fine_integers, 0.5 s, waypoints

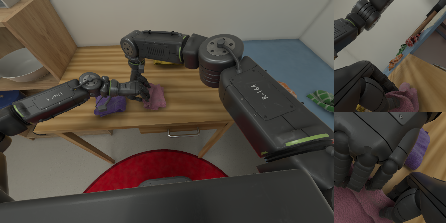R 552 50 814, 0 -54 -84, 1 84 -54, 6, tips 13 26 106, 18 44 106, 3 43 106, -11 39 103, -24 40 92. L 465 48 835, 8 -54 -84, 6 84 -54, 6, tips 10 -25 104, 18 -43 106, 3 -43 108, -11 -40 104, -24 -40 92. Base. Head -6 57. Camera 123 -5 1264, 54 -5 -84, -10 -100 0
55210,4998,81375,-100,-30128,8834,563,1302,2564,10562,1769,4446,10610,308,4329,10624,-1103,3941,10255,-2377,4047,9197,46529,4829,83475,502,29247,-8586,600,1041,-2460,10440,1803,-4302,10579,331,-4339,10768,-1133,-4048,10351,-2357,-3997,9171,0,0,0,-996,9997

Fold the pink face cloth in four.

55240,4976,81339,-100,-30135,8840,3746,1216,1305,10350,1777,6363,10494,312,6206,10540,-1057,6175,10246,-2345,6275,9206,46512,4835,83485,489,29245,-8594,0,1512,-5152,9392,1526,-2622,9791,422,-3136,10088,-1064,-3806,10239,-2346,-4066,9168,2,10,-2,-1004,9977
